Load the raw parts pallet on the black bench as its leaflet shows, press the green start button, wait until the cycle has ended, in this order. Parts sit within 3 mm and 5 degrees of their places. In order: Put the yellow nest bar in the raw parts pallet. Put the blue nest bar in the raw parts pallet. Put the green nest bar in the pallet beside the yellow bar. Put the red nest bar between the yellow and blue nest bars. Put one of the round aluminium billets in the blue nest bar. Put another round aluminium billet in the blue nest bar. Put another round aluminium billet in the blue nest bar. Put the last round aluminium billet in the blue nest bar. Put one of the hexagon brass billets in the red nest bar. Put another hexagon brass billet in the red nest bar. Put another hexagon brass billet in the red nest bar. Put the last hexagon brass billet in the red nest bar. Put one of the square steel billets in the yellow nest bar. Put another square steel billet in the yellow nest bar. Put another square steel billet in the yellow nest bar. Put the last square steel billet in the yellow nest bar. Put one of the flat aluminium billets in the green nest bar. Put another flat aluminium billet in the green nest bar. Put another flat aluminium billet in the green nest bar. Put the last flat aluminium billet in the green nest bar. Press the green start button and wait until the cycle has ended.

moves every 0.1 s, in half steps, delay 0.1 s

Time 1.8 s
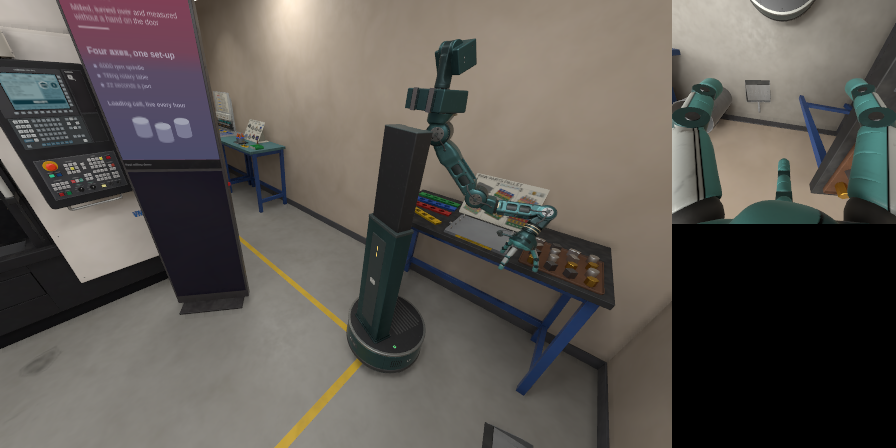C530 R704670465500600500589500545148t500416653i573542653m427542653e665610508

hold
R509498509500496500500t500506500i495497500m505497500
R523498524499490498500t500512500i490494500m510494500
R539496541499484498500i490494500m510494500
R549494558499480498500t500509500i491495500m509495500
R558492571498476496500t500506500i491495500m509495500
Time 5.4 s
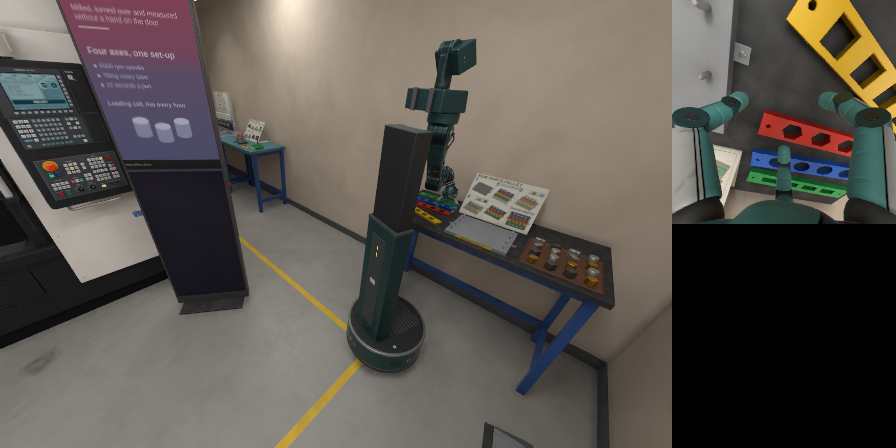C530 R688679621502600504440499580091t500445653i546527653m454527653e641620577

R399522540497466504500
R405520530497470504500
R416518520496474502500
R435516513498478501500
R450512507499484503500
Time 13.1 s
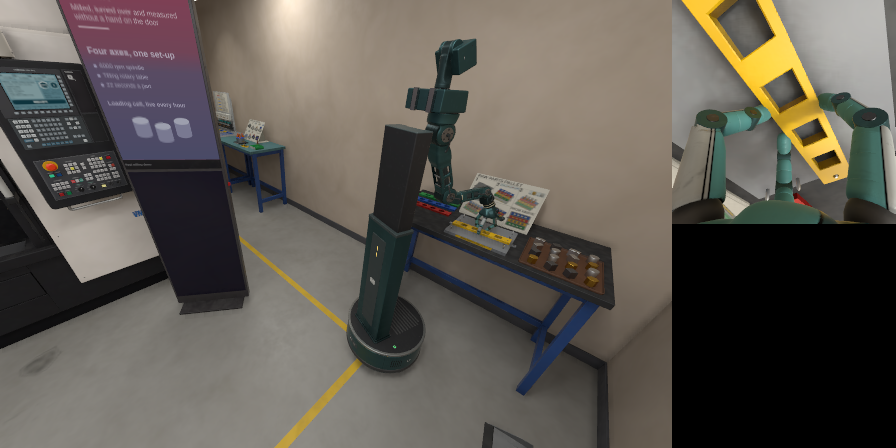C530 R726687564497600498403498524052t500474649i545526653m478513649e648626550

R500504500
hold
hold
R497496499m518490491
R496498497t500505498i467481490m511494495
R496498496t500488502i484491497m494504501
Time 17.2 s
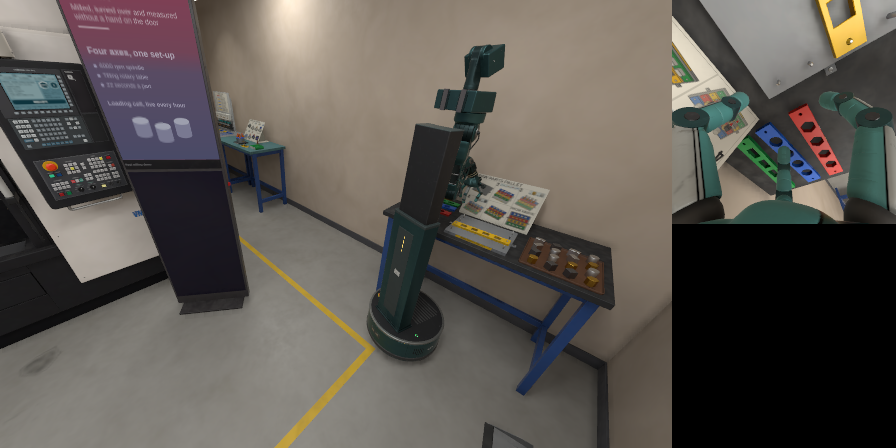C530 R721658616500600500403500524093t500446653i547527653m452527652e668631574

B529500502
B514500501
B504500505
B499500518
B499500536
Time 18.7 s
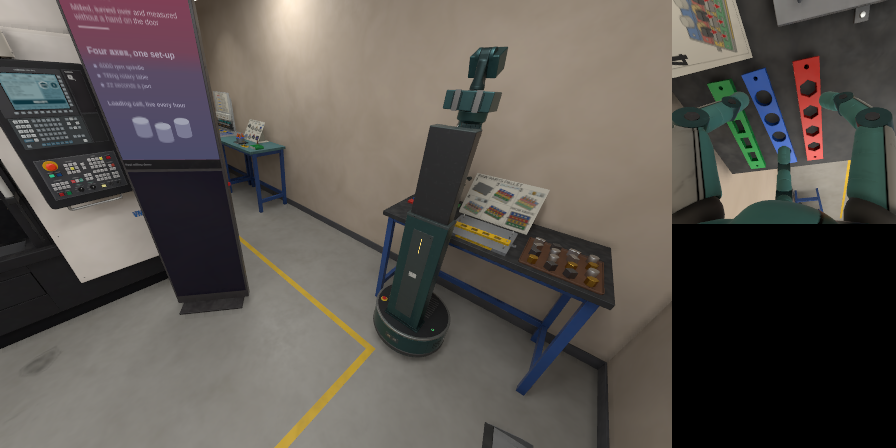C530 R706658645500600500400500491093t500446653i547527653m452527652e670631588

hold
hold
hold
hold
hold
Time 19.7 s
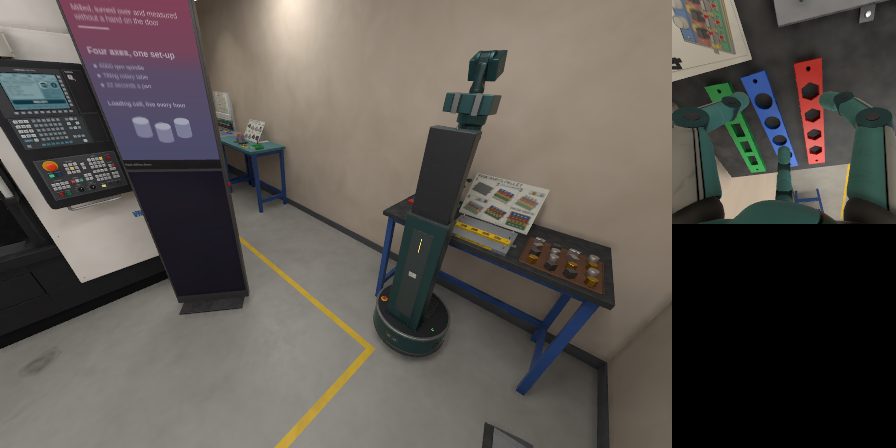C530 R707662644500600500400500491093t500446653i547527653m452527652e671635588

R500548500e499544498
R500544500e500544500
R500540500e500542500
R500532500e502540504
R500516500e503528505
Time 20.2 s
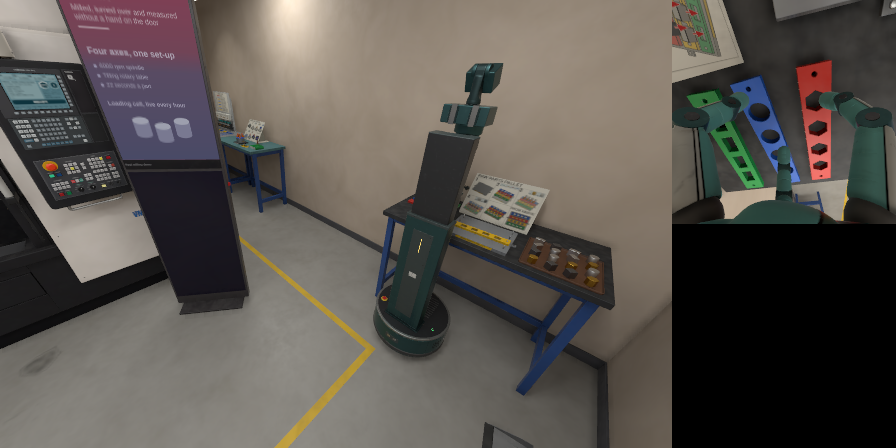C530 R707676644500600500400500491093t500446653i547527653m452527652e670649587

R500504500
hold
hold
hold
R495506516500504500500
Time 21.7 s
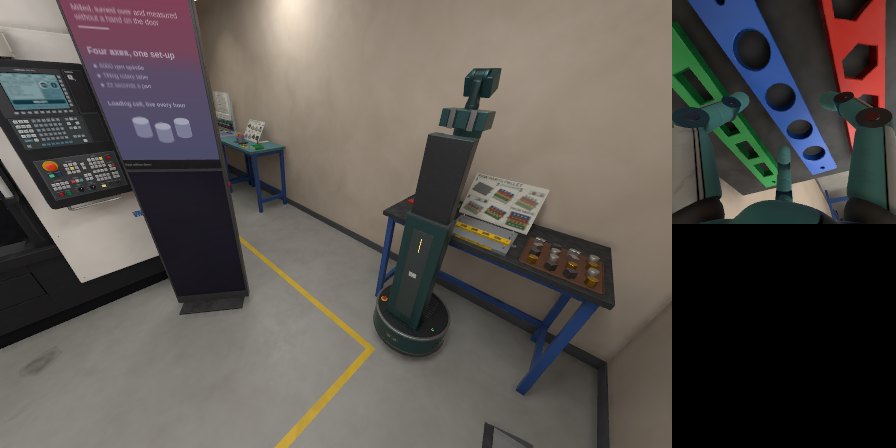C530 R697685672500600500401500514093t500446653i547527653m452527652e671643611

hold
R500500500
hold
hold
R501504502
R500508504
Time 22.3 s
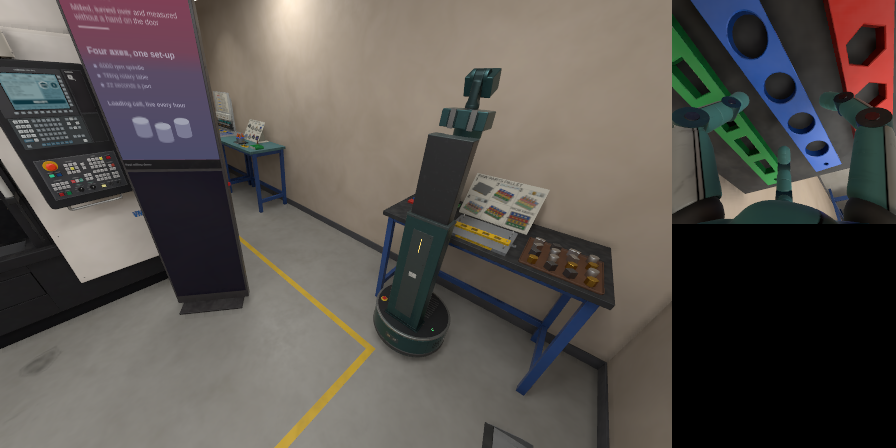C530 R696686675500600500401500516093t500446653i547527653m452527652e670642613

R500510504
R501510502
R500512500
R499512498
R500512500
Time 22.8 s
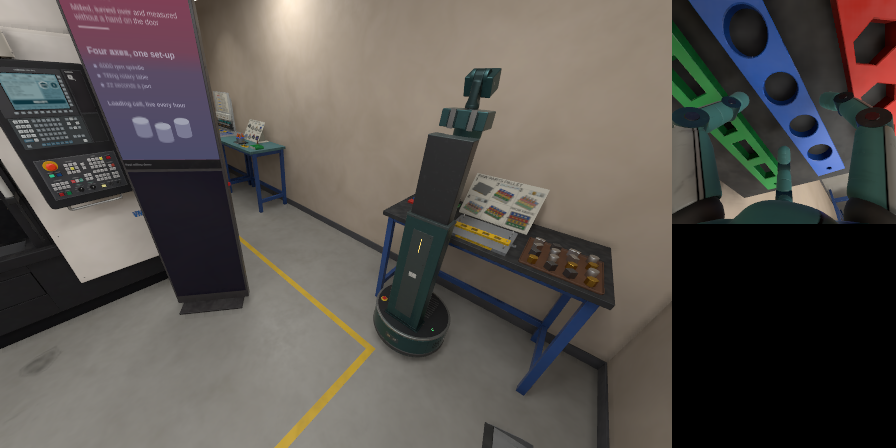C530 R696688675500600500401500516093t500446653i547527653m452527652e671642613

R500512500
R500512500
R500512500498500501500
R500512500
R500510500
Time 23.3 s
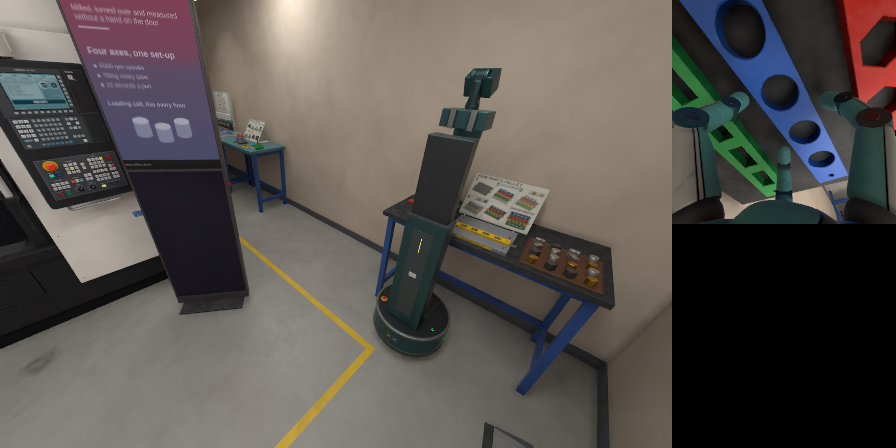C530 R696692675500600499401500516093t500446653i547527653m452527652e671642613

R500508500
hold
R500502500
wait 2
R501502497500500500500t500505500i496498500m505497500
Rt500510500i491495500m509495500
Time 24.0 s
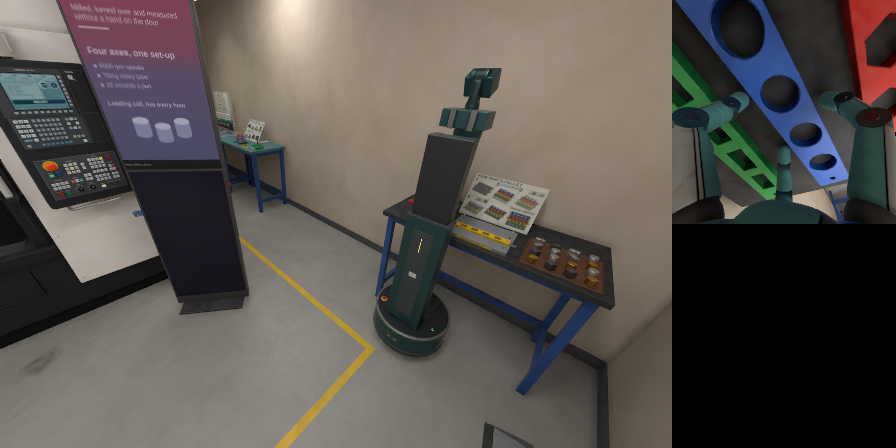C530 R696693675500600500401500516091t500446653i547527652m453527652e671642613

R500502500t500512500i490494500m510494500
Rt500512500i490494500m510494500
Rt500512500i490494500m510494500
Rt500512500i501500500m510494500
Rt500504499i494496499m504497499
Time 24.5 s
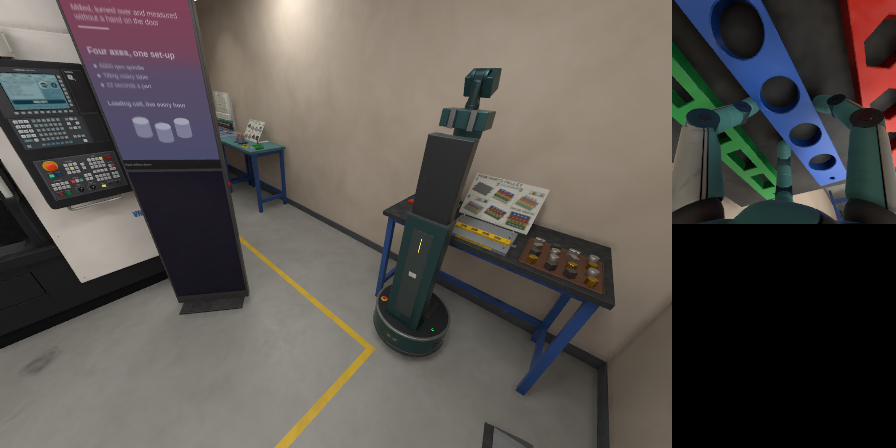C530 R696693675500600500401500516069t500460653i540523653m465520653e671642613

Rt500512495i479488494m515491494
Rt500520492i464479487m525486489
Rt500523491i462478485m528485487
R500492500i464479486m525487489
R501474497m523487489
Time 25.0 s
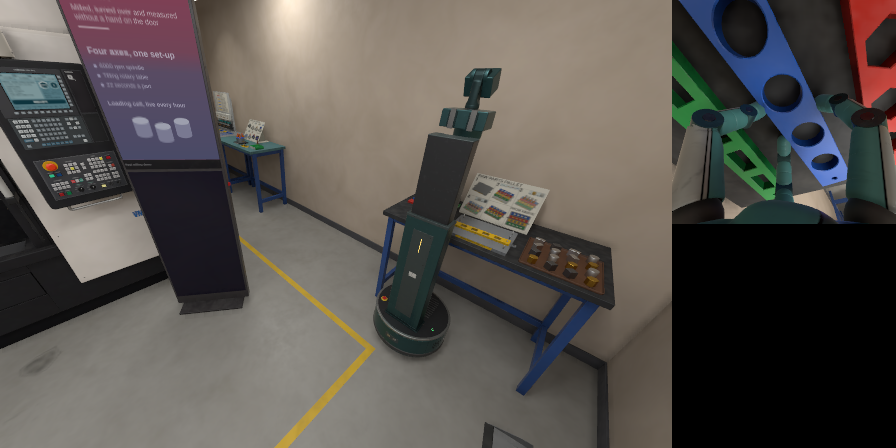C530 R696693675499600499401499516057t500470650i542524652m473515650e671642613

R503450492
R503432479
R506432454
R514450426500502500500
R521472404
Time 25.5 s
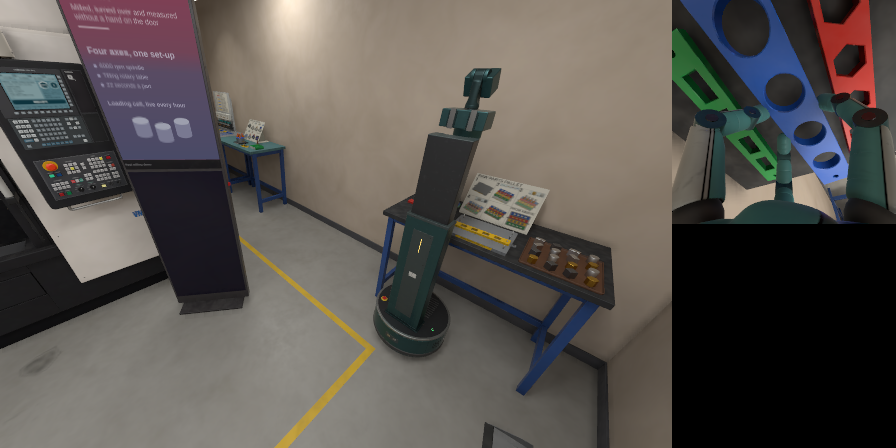C530 R697679666500600500401500516053t500473649i544525653m477513649e671644607

R527490397498504501500
R531496397
R536498399
R540498401500502500500
R545500403
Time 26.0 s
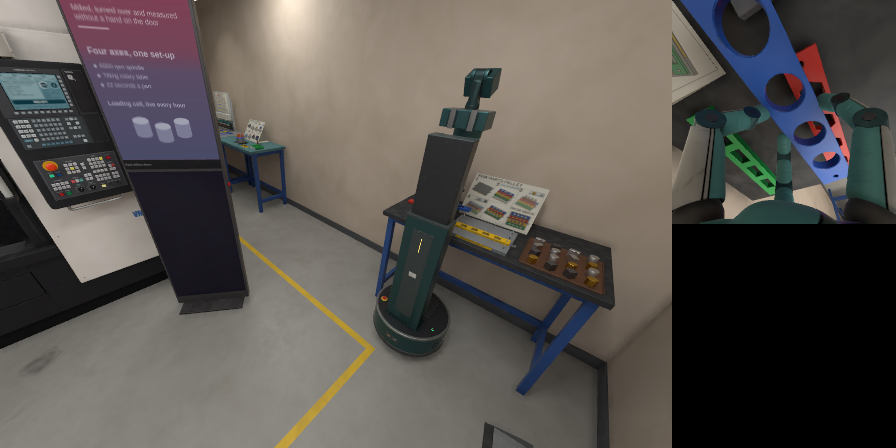C530 R705678642499600500402499518053t500473649i544525653m477513649e671650591

R552500407497502499500
R555498409497504499500
R561498413
R565498416
R570498420497502499500
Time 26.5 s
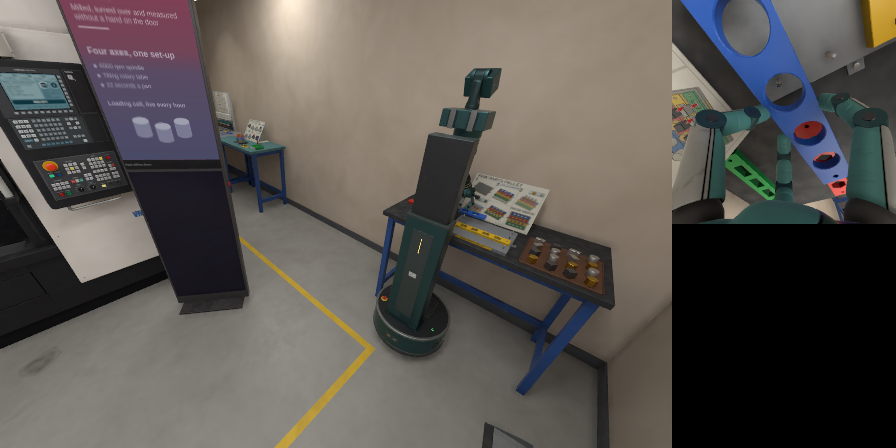C530 R719678617499600501402499520053t500473649i544525653m477513649e667652576

R574498425499504498500
R578498427
R582498432499502498500
R581498439497502499500
R575500449
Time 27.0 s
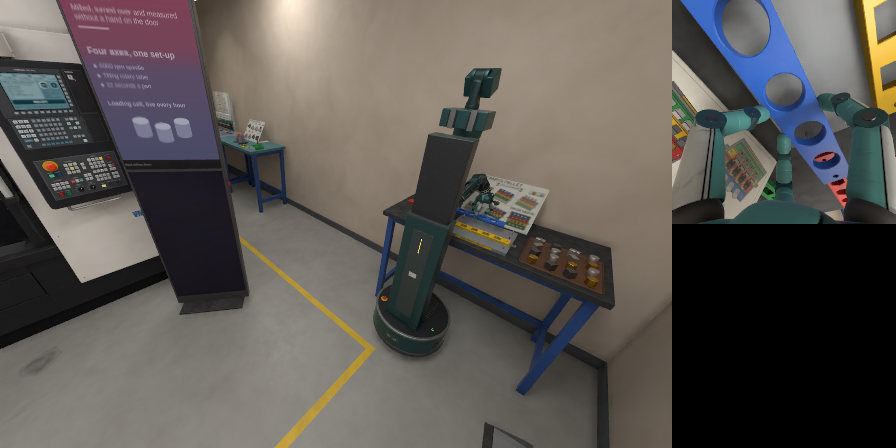C530 R739678598499600501403499523053t500473649i544525653m477513649e669652575

R561502460499502498500
R545506473
R527506486
R511502495
hold
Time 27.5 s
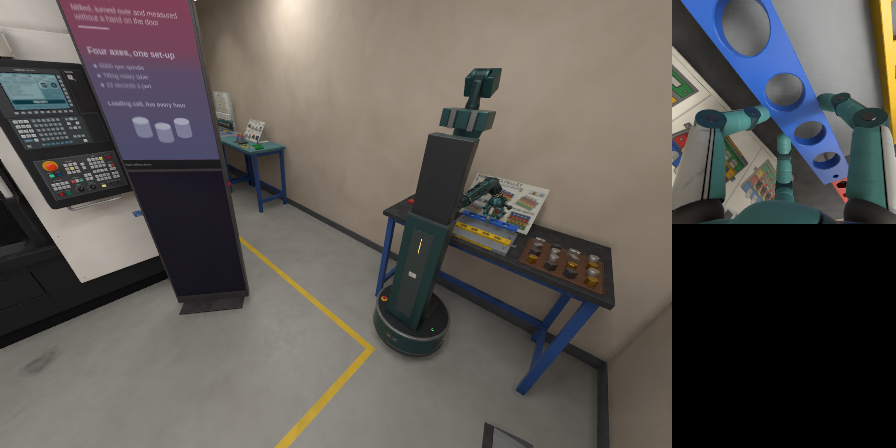C530 R751680589500600500403500524053t500473649i544525653m477513649e677651577

R500498500
hold
R501500502497500504500
R504500504496500506500
R508502507495500507500
R504504504
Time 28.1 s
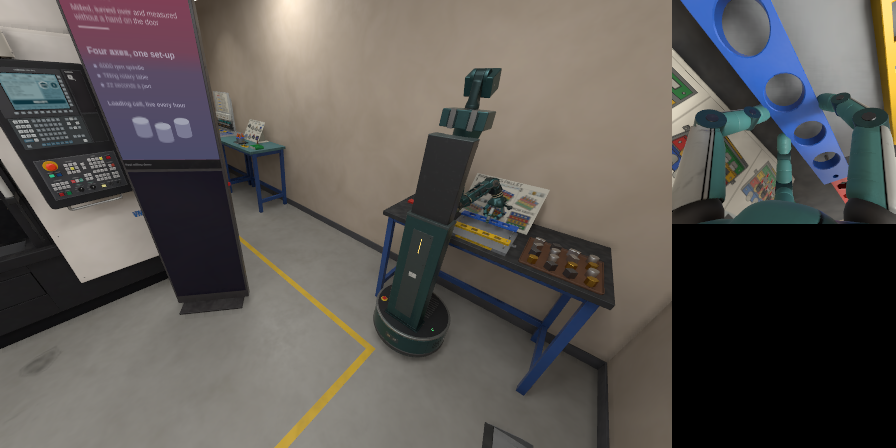C530 R751680590498600499403498524053t500473649i544525653m477513649e678651577

R501508502499500503500
R498508501
R499508498
R499508498
R500510500
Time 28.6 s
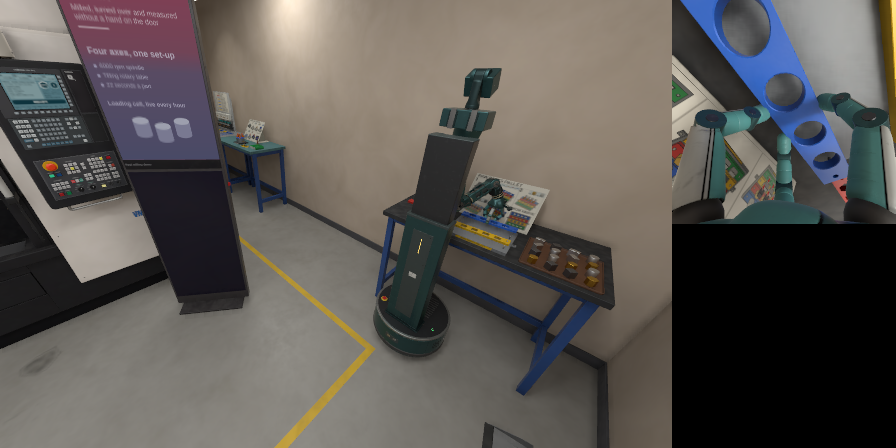C530 R752683590495600498403496524053t500473649i544525653m477513649e680650578

R498512501
R500514500
R500512500
R500510500
R499512498
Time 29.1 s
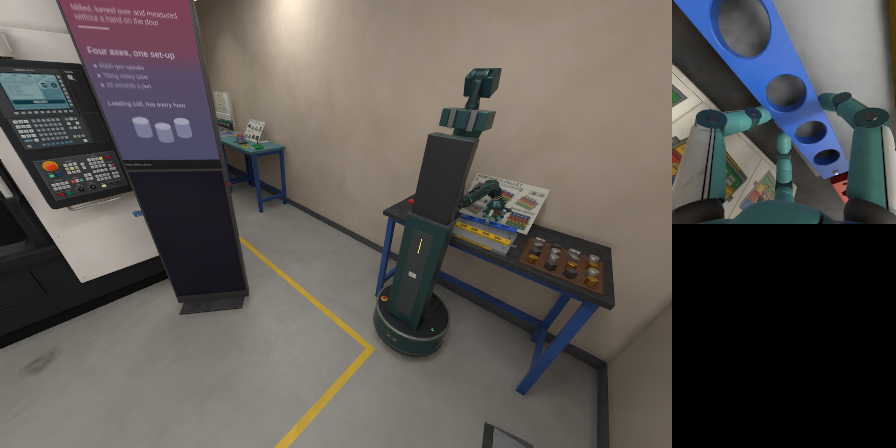C530 R752686591496600497403496524051t500475648i545526652m479512648e679651577

R500498500t500510496m515491492
hold
R502498499
hold
hold
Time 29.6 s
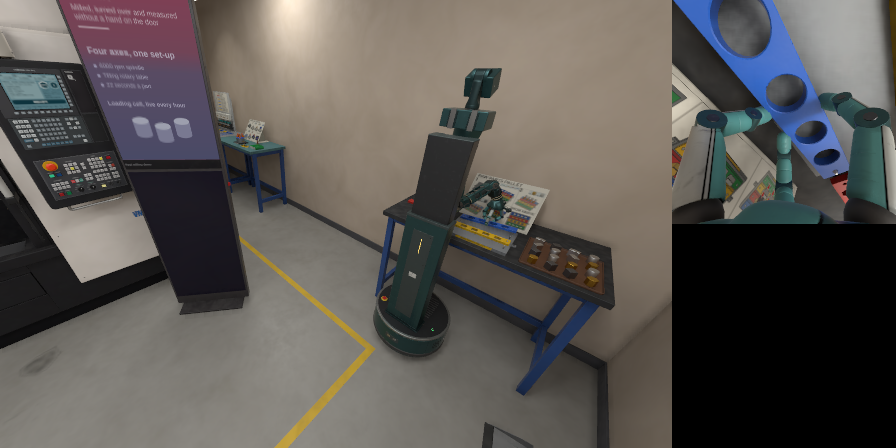C530 R752686591495600497403496524050t500476648i545526652m479512648e679651578

R499498498500500500500
hold
R501494497501500502500
R501488497502500504500
R501484497504500504500
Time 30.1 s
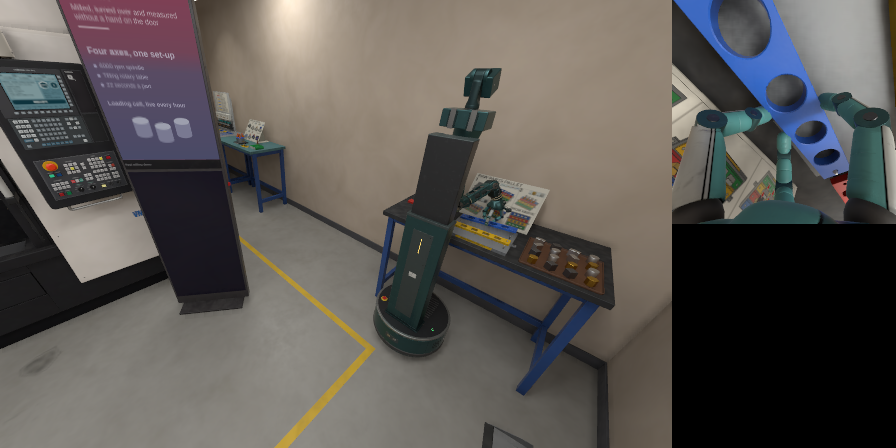C530 R752685590495600498403496524050t500476648i545526653m479512648e679651578

R502480499
R502480499502498504500
R502476499502498504500
R501474497503500505500
R501478497
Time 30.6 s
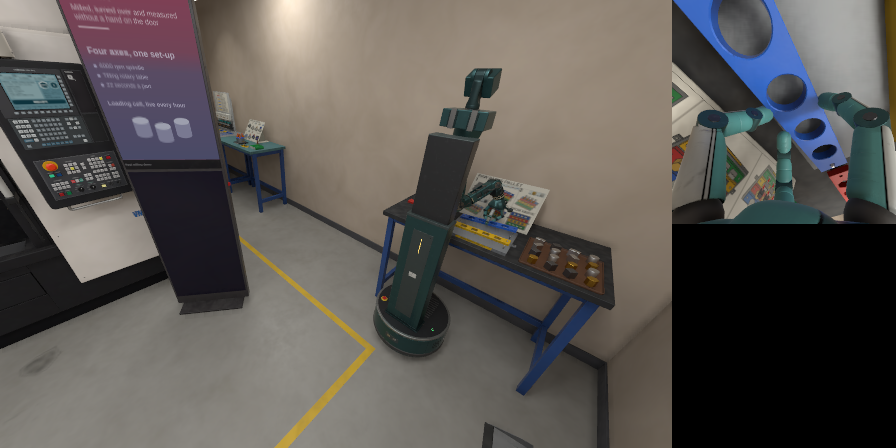C530 R752683590493600501403493524043t500478647i541523652m482511647e681650578

R499496498500500504500t500511497i478487491m509495497
Rt500485508i517510511m480511511
Ri517510511m480511511
Ri519511509m481511509
hold
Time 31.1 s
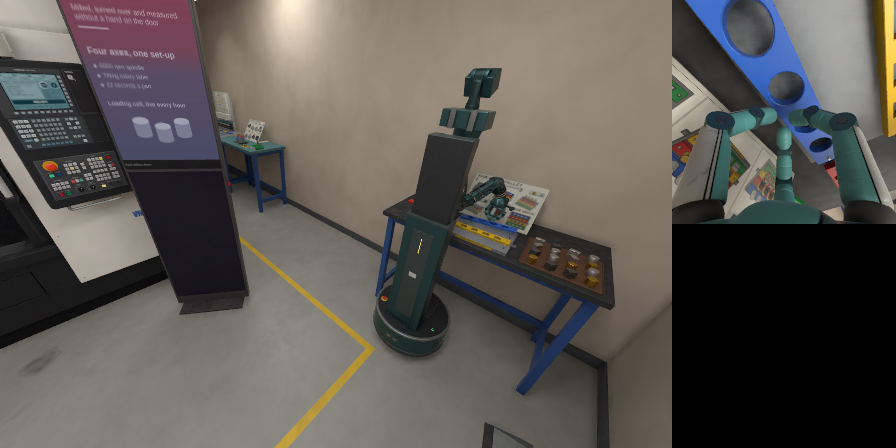C530 R752681590490600502403490524034t500473652i521512650m479512650e683650578

Ri504502502
Rt500499500
hold
Rt500495500i504502500m495503500
Rt500489500i509505500m491505500
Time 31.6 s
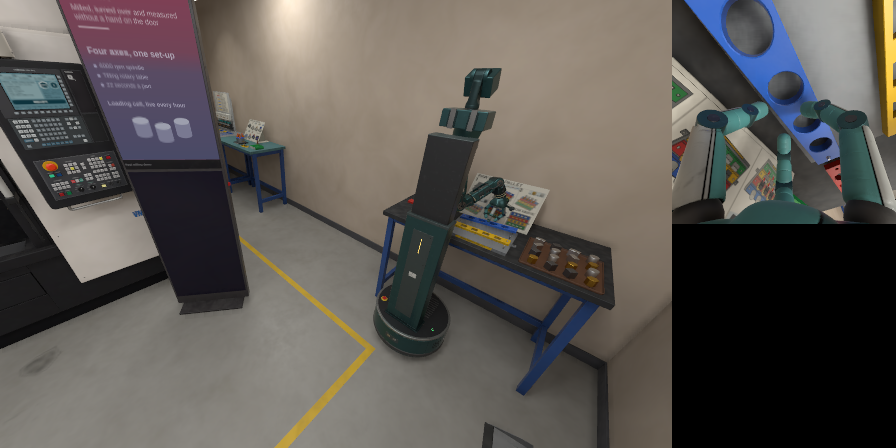C530 R752681590490599502403490524045t500469652i527515653m474515652e683650578

Rt500485500i514508500m486508500
Rt500483500i516509500m485509500
Rt500485500i514508500m486508500
hold
hold
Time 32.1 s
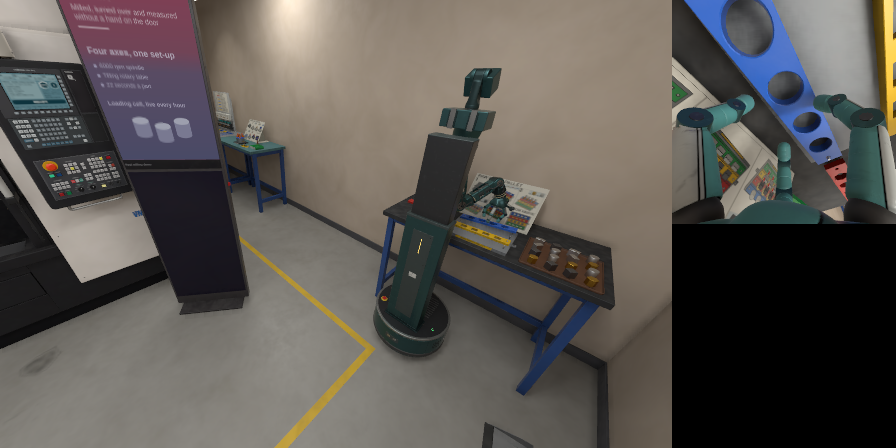C530 R752681590490599502403490524083t500450652i543525653m457525653e683650578

hold
hold
hold
R497500499497500495500
R496500500495500487500
R491502500493498481500
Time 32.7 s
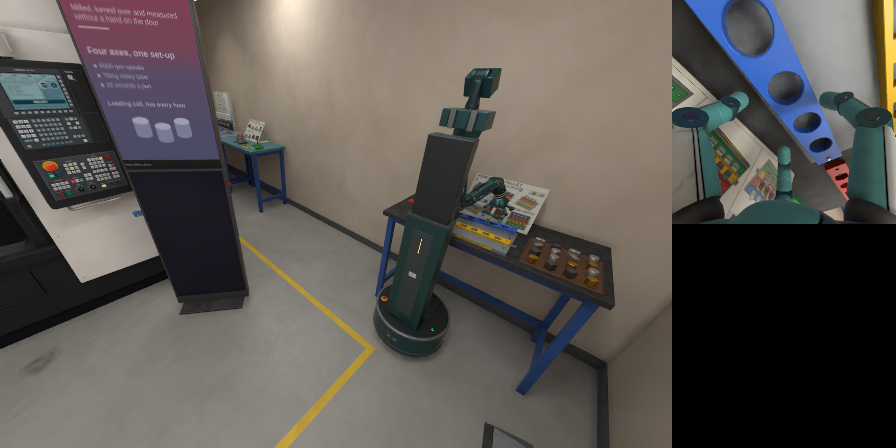C530 R752681590491600501403491524093t500445652i548527653m452527652e682650578

R489502501492498479500
R493504499495500485500
R497510499
R502512499
R500514500
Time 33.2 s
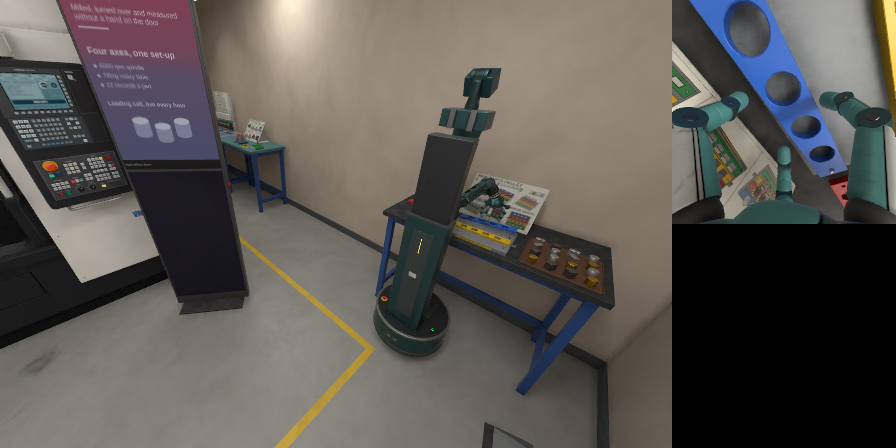C530 R751682590505600496403506523093t500445652i548527653m452527652e674651576

R500512500
R498512501
R498512501
R500510500
hold
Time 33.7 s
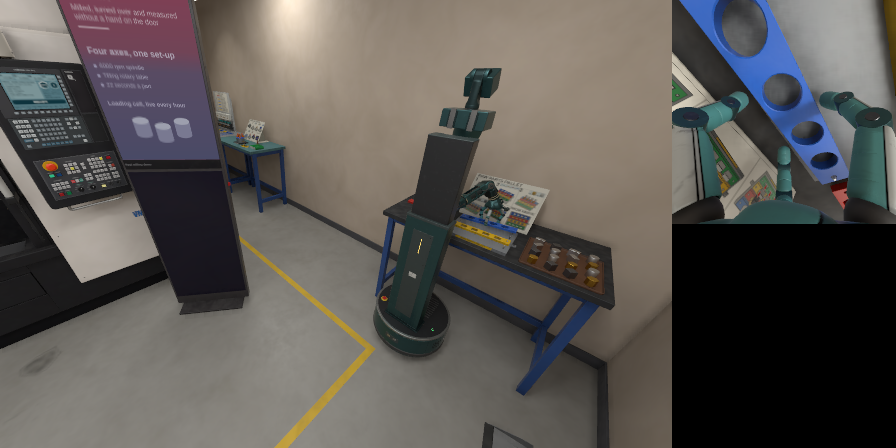C530 R751685590505600496403505523093t500445652i548527653m452527652e673651576

hold
hold
Rt500504500i497498500m503498500
Rt500510500i492495500m508495500
Rt500512500i490494500m510494500
Rt500512500i490494500m510494500
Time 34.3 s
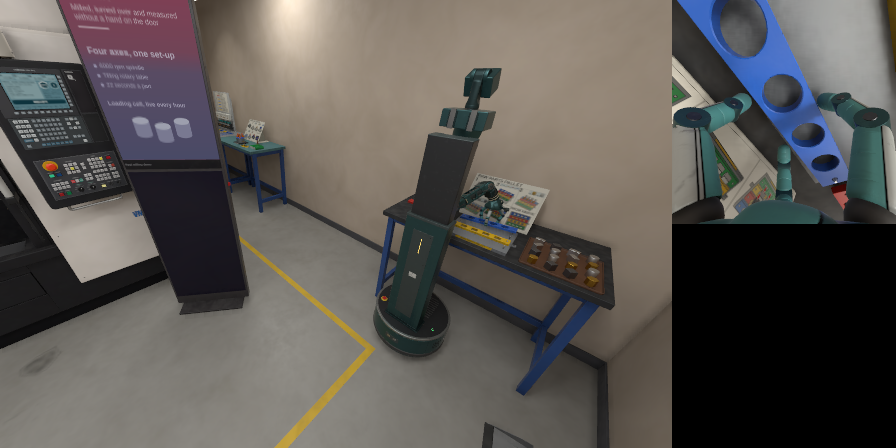C530 R751686590505600496403505523083t500451652i544525653m457525652e672651576

Rt500512500i501501500m510494500
Rt500512500m510494500
Rt500502500i497498499m502499500
Rt500509497i481489496m512493496
Rt500517493i468482490m522487490
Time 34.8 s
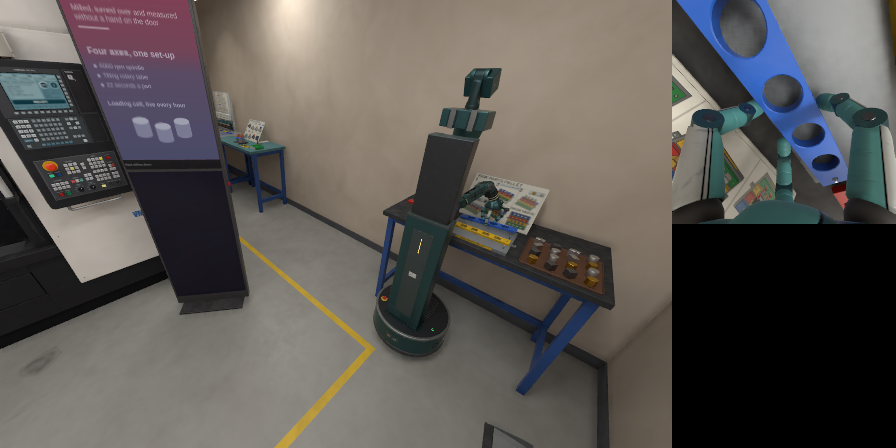C530 R751686590505600496403505523065t500464653i543525653m468518652e672651576

Rt500523490i463478486m529483485
Rm525485487
Rt500516493
Rt500511496m519489490
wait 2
R499498498
R500502500499498503500
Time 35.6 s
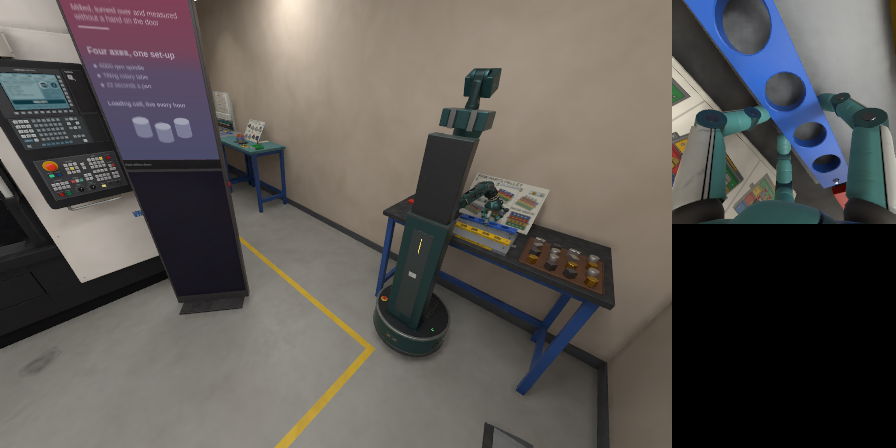C530 R751686590505600496403506523052t500474649i544525653m477513649e672651576

R502504499501500506500m519490490
R502506499501500506500m519491490
R502506499501500506500m519491490
R502506499m520491491
R502504499500500504500m519492491
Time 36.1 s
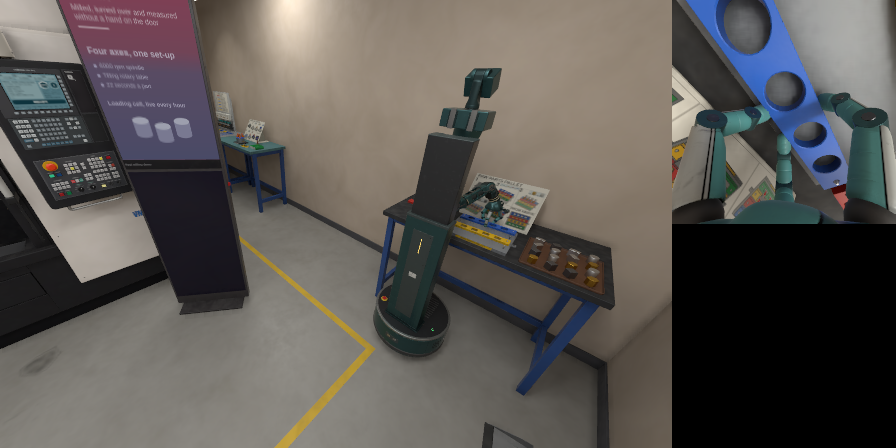C530 R751688590500600497403501523052t500474649i544525653m477513649e674651576

Rm520492491
Rm520492491
Rm520492491
Rm520493491
Rt500507497i473485493m513495494
R499500498t500502500i493496500m503499499
R497500495t500499500i501500500m499500500
Rt500498500i501500500m499501500
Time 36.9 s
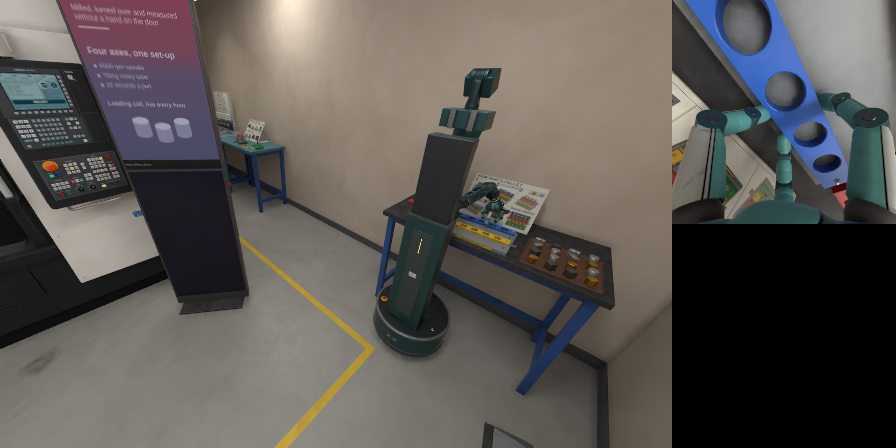C530 R751688590498600496403499523053t500474649i545526653m477513649e676651577

R495498494t500498500i501501500m499501500
R495494494t500498500i501501500m498501500
R495490494t500489501i505503500m491505501
R495480494t500477502i510506500m480511502
R492472497t500471502i510506500m475514502
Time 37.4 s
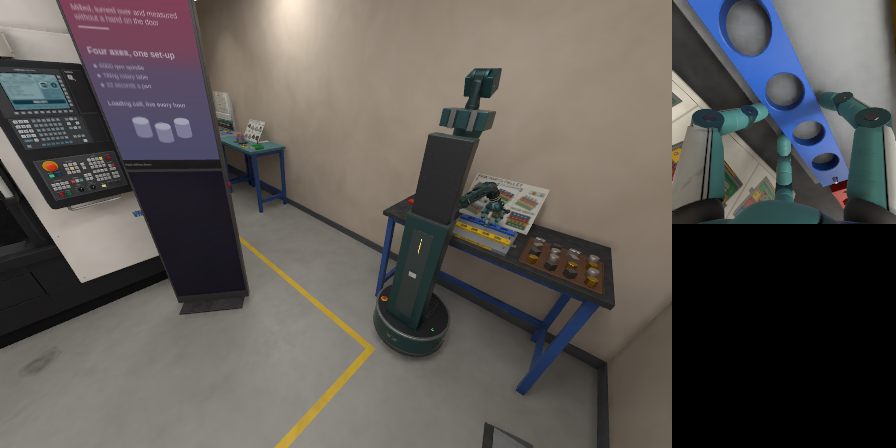C530 R751687589499600497403499523063t500468650i548528653m472516650e675651576

R488466508t500480501i506503499m479512500
R480468523502500499500t500494500i501500499m493504500
R463474543t500502500i498499499m501499500
R447484560t500504501i497498500
R438492572i496498501m503498501
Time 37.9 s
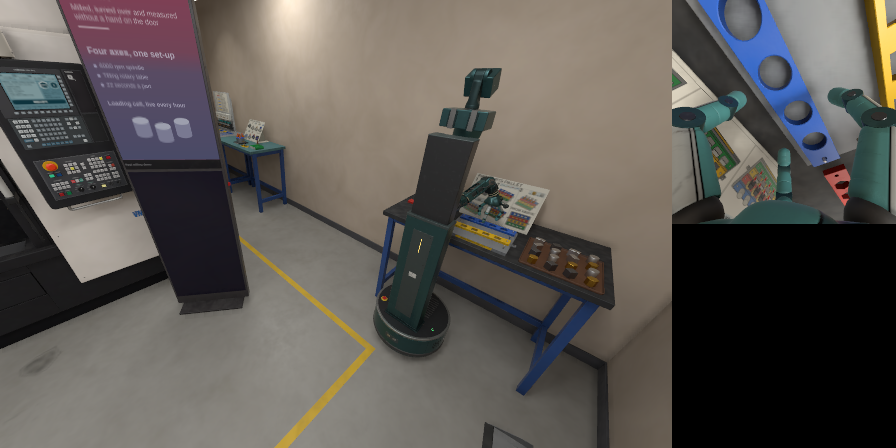C530 R746680594499600497403500523102t500444652i555532652m450529652e674651577

R433498581i496498500
R437502588503500501500i496498500
R442504590i496498500
R447506594i496498500
R450506597501502502500
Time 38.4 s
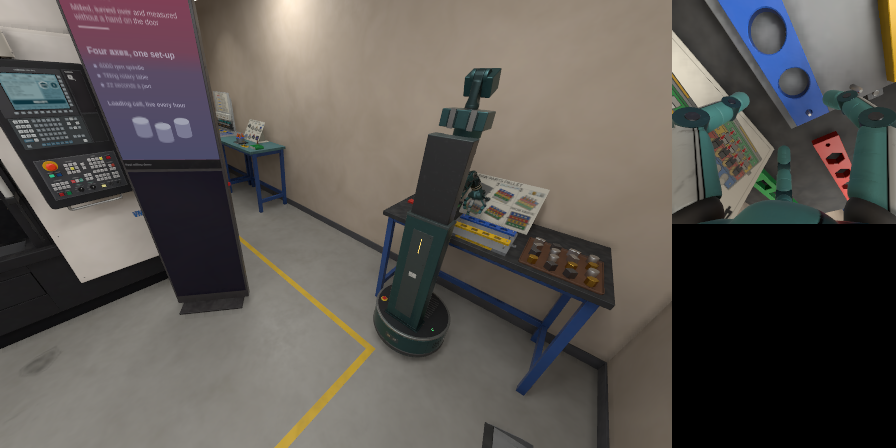C530 R728679618500600498403500523094t500446653i550529652m453527653e672651581

R453504598
R456504599503500501500
R462504602503500501500
R468504601
R473502603
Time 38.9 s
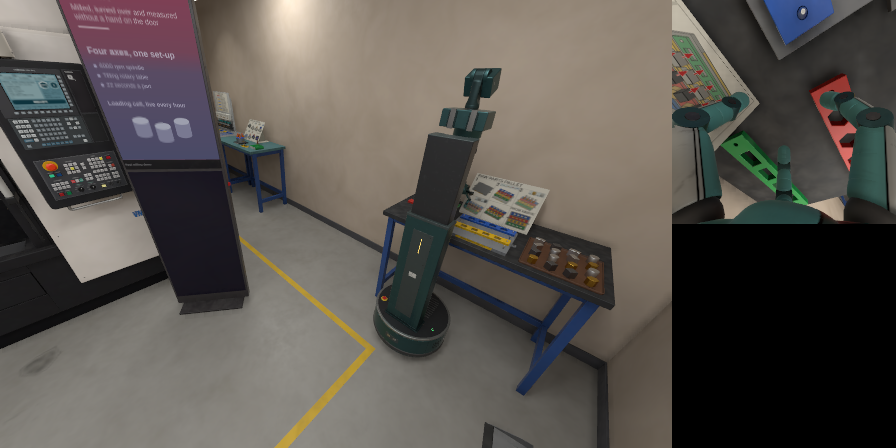C530 R717680644500600498403500524092t500446653i548528652m453527653e675648596

R477502606503500501500
R482504606
R484504606503502501500
R489504606
R494504604
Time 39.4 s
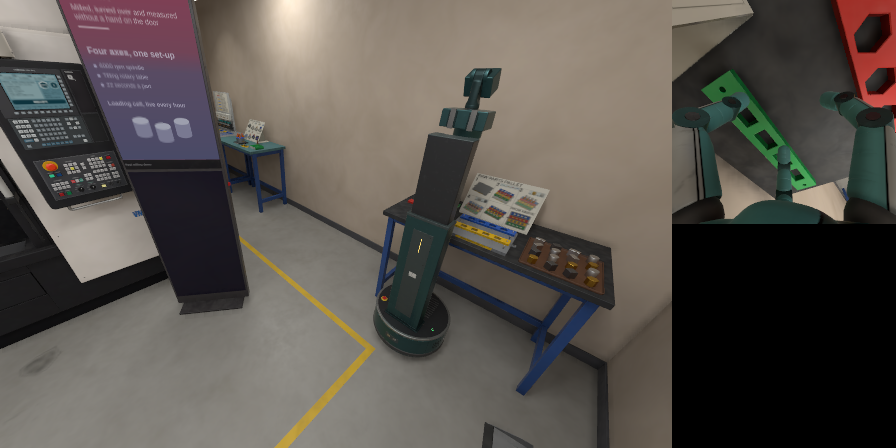C530 R712681672499600499403500526092t500446653i548528652m453527653e678638618

R499508590504500498500
R501510573
R501514551
R501514533
R500510513
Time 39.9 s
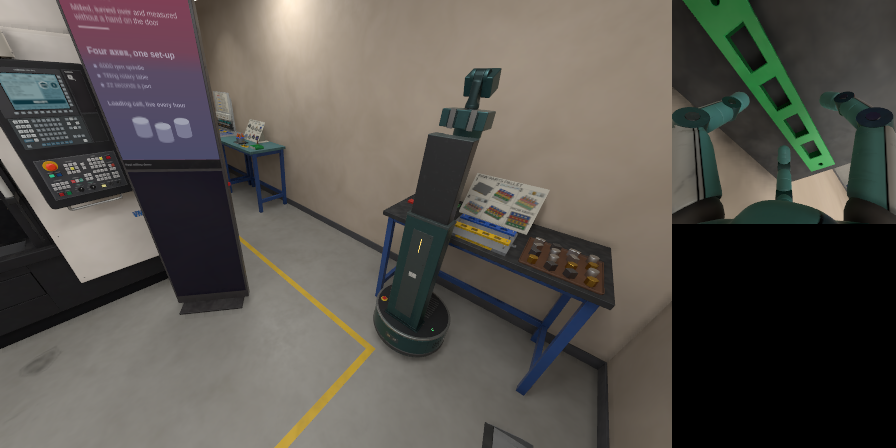C530 R712684691500600500403500526092t500446653i548528652m453527653e679628631

hold
hold
hold
R504502503
R505506506500502500500
